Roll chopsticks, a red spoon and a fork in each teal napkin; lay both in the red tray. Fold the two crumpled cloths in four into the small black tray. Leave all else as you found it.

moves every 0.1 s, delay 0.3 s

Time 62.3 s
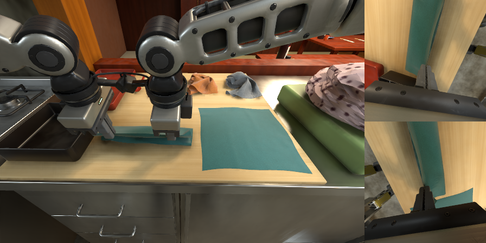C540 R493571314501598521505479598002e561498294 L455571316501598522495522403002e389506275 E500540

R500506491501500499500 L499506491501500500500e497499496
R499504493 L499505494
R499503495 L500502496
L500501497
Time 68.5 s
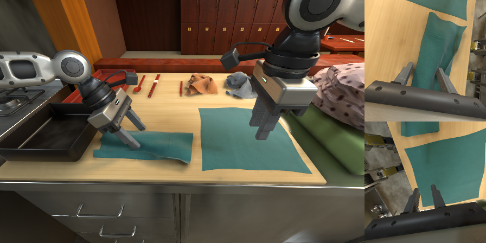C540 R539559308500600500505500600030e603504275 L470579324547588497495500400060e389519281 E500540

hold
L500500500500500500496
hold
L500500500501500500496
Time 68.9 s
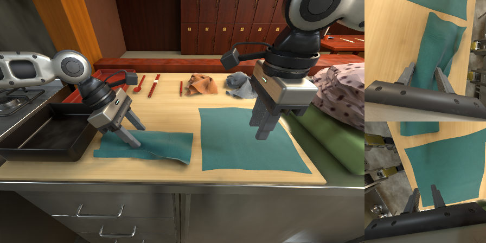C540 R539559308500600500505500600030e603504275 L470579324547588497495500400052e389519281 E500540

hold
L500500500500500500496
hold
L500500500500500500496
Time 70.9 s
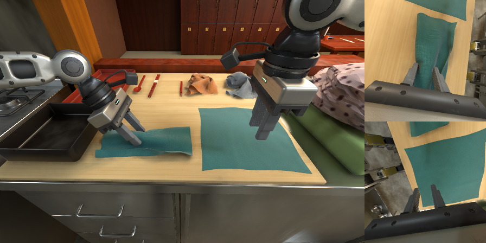C540 R539558308500600500505500600030e603504275 L471579324547588497495500400038e389519281 E500540

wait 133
L500497501
L500493501
L499487502
L499483502
L499481502
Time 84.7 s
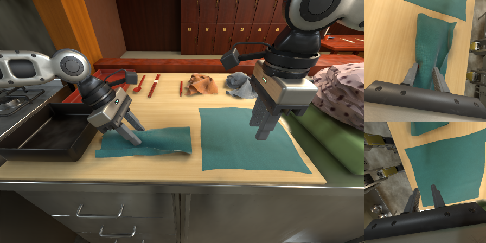C540 R539559308500600500505500600030e603504275 L471577324547588497495500400038e389519281 E500540

L499480502
L497480504500499500500e501490497
L495480506500497500500
L493478510500494500500
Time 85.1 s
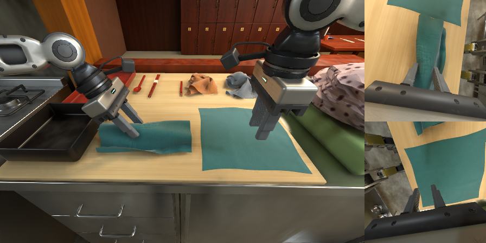C540 R539559308500600500505500600030e603504275 L470569325547588498495500400038e389517280 E500540

L490477514500492500500
L488478516501491500500
L489480515501491500500
L491485512500493500500
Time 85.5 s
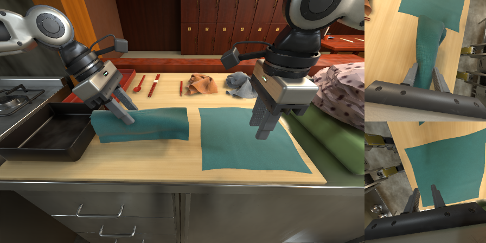C540 R539558308500600500505500600030e603504275 L466559329547588502506499400038e389513279 E500540

L494490508500495500500
L497495505
hold
hold
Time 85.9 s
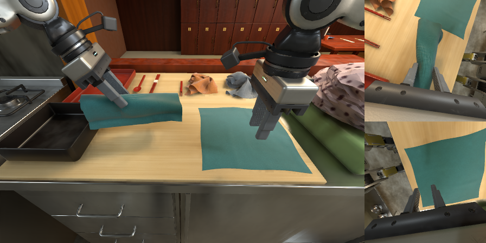C540 R539558308500600500505500600030e603504274 L463554334546588507515500401037e388511278 E500540

hold
L500501499500500500506
hold
L500500500
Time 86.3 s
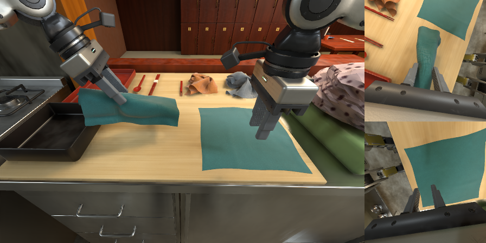C540 R539558308500600500505500600030e603504275 L463553334546588507515500401036e388511278 E500540

hold
hold
hold
hold
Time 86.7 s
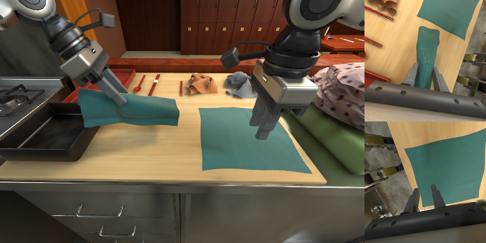C540 R539558308500600500505500600030e603504275 L463553334546588508516500401036e388511278 E500540

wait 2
L498498502500498498500
L495495505500495497500
L491491510501492495500e495499493
L488489513502490494500
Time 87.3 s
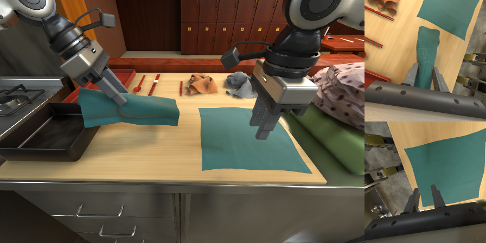C540 R539558308500600500505500600030e603504275 L462553335548588508518500402036e388511277 E500540

L485490515502488494500
L484490517502487494500
L483493518502487495500
L483496518502487497500
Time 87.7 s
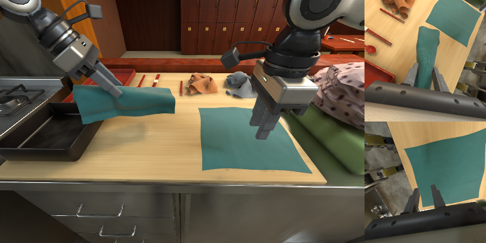C540 R539558308500600500505500600030e603504275 L458549340552584517531500405036e385511274 E500540

L482499518501487499500
L481499519501487499500
L479500520501487499500
L477500521501486499500e500497499
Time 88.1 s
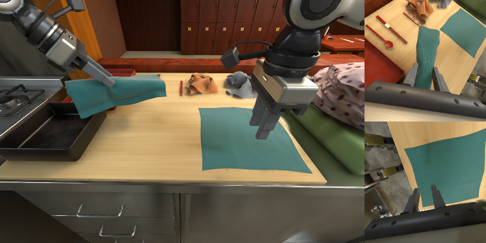C540 R539558308500600500505500600030e603504275 L450547349551580530551500414036e383513272 E500540

L477500522500485499500
L476500522501485500500
L475501523501486500500
L475500523501486500500
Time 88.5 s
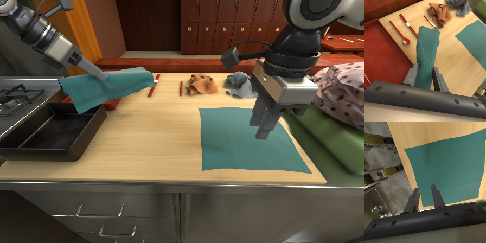C540 R539558308500600500505500600030e603504275 L440547358545579541568500426036e383512272 E500540

L475500523500486500500
L475500522500486500500
L476500521501486500500e506495506
L477499520501487500500
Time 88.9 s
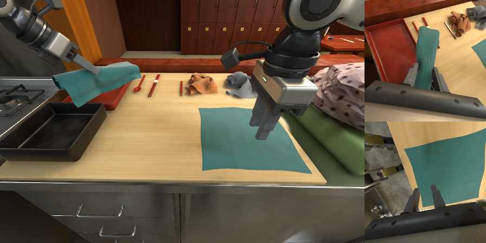C540 R539558308500600500505500600030e603504275 L431547367537579549580500440036e384512273 E500540

L478499519501488500500
L477502518500488500500
L476504518500488500500
L476506518500488500500
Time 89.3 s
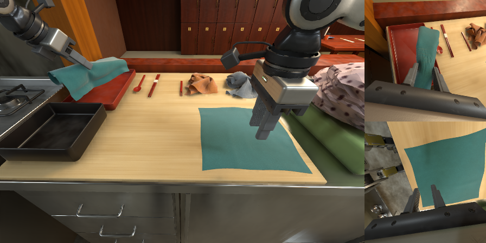C540 R539558308500600500505500600030e603504275 L420547377525579556591500459036e387511276 E500540

L476508519500488500500
L475509519501488500500
L476510517501489500500
L478510516500490500500e512502512
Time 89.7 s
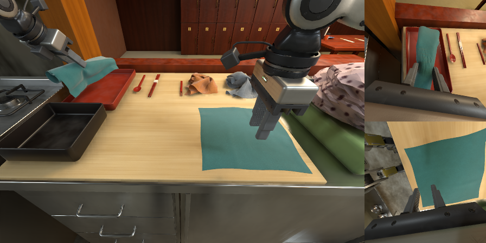C540 R539558308500600500505500600030e603504275 L410549384516579559596500474036e391512281 E500540

L481509514500491500500
L484508512500492501500
L488507508500494501500
L493504505500496500500
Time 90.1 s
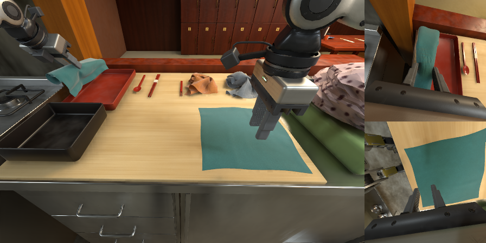C540 R539558308500600500505500600030e603504274 L401554391507579561599499488036e395513286 E500540

L497501503
hold
L500500500
hold
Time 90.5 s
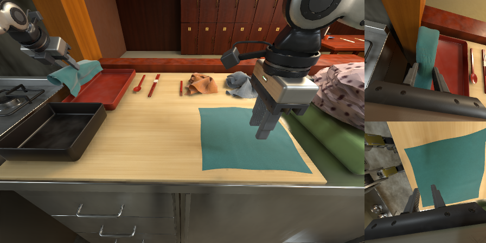C540 R539558308500600500505500600030e603503274 L398556394503579561600500495036e398515288 E500540

hold
hold
hold
hold
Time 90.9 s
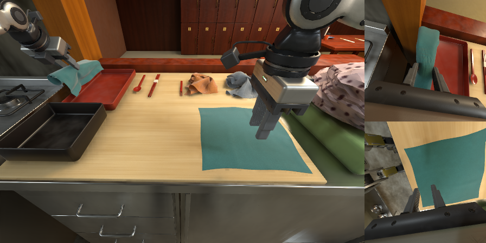C540 R539558308500600500505500600030e603503274 L398556394503579561600500495036e398515288 E500540

hold
hold
hold
L496497500500500502500
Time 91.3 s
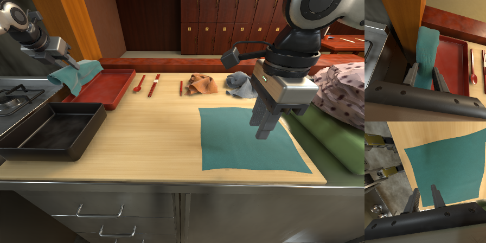C540 R539558308500600500505500600030e603503274 L398556394503579561600500495036e398515288 E500540

L491494500500500505500
L487492500501500507500
L483492501501500509500
L479498501500500510500
L478505501500500511500
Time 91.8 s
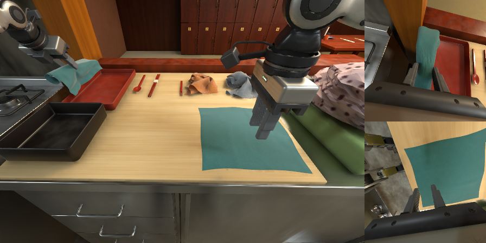C540 R539558308500600500505500600030e603503274 L394554394498579562600506495036e398514288 E500540

L482512501501500510500
L488516500501500509500
L496519500500500508500
L503521500500500506500
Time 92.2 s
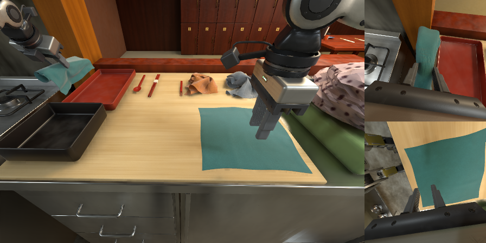C540 R539558308500600500505500600030e603503274 L386554395488577562598519495036e398515288 E500540

L509516500500500505500
L512510499500500504500e498503499
L516504499e498503500
L518503499500500502500e501499501
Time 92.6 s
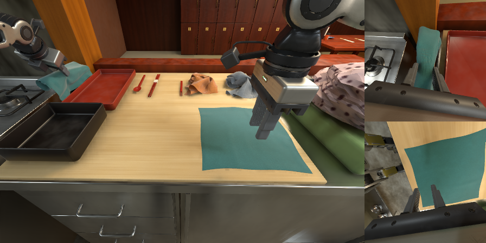C540 R539558308500600500505500600030e603504274 L386563395479575563595531495036e397516288 E500540

L521501500e503498502
L522502500e504497502
L520504499
L518505499
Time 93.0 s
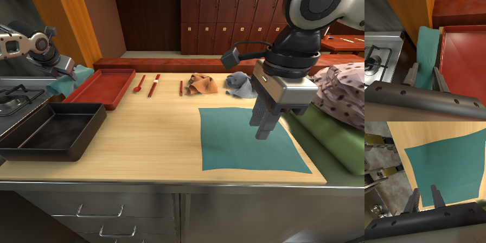C540 R539558308500600500505500600030e603504275 L393565394477574563594534495036e398517289 E500540

L517507499500500499500
L516508500500500497500
L514508500500500497500
L512508500500500497500
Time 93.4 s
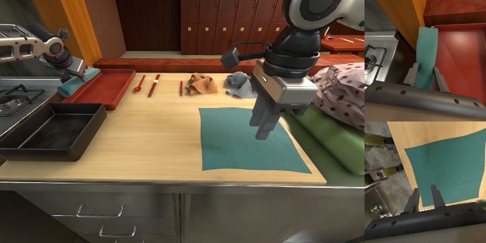C540 R539558308500600500505500600030e603504275 L402567394477574563594533495036e399516289 E500540

L511508499500500496500
L510508499500500495500
L506507499499500496500
L504506500499500497500
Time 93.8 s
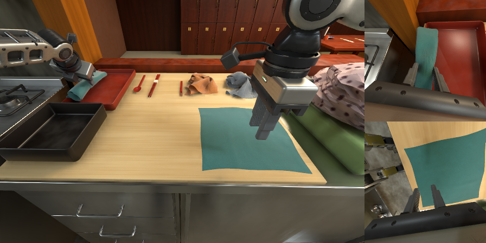C540 R539558308500600500505500600030e603504275 L407570394480575563595530495036e400517290 E500540

hold
hold
hold
hold
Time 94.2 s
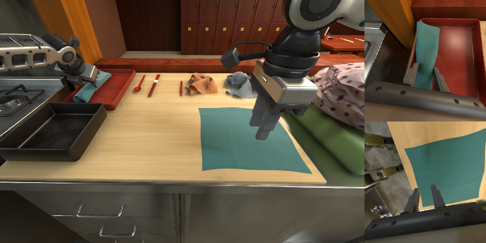C540 R539558308500600500505500600030e603504275 L409573393484577562597524495036e400519291 E500540

L501501500500500498500
L503503500500500495500
L504506500499500493500
L504507500499500491500
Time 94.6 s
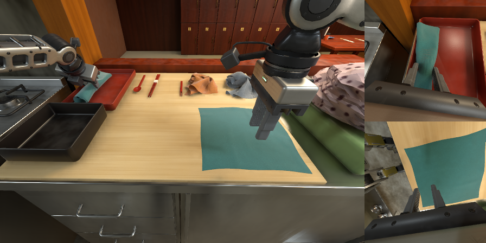C540 R539558308500600500505500600030e603504275 L410573394484577562597524495036e400519291 E500540

L504506500499500492500
L503505499499500494500
hold
hold
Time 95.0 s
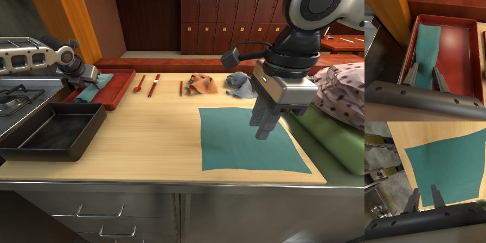C540 R539558308500600500505500600030e603504275 L411575394493579561599513495036e398521290 E500540

L500502500
hold
hold
L500502500499500500518
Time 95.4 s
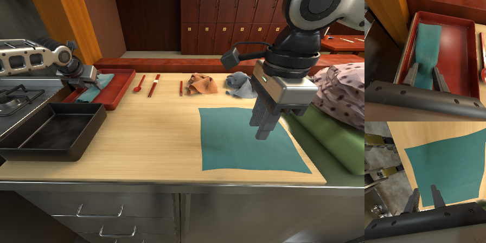C540 R539558308500600500505500600030e603504275 L412576393496579561599509495036e398522290 E500540

hold
L500500501
hold
hold
hold
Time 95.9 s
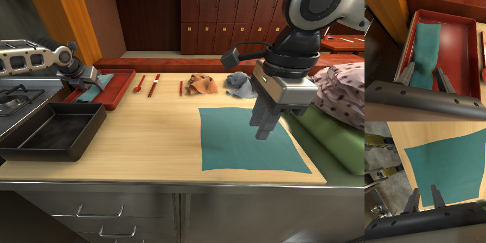C540 R539558308500600500505500600030e603504274 L412576393496580560599509495054e398522291 E500540

L500496498
L500491497500500499500
L500485495500500498500e496490494
L500482493500500498500
L501481493500500498500
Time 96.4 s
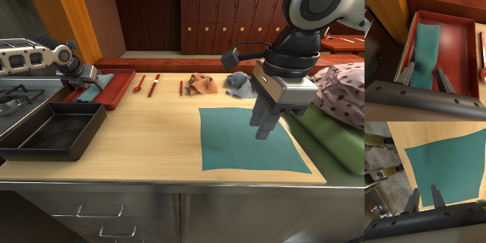C540 R539558308500600500505500600030e603504275 L412574393497580560600508495054e398521290 E500540

L504483494500500498500
L510484494500500497500
L517484493
L524484494500500498500
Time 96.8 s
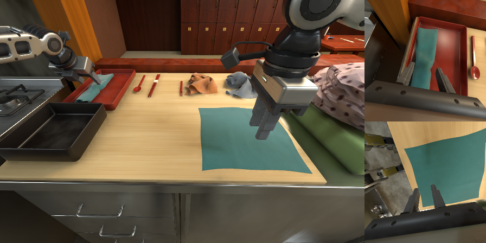C540 R539558308500600500505500600030e603504275 L412567390499580560600505495054e396517287 E500540

L526486495500500497500
L522490496
L516494497
L508497498
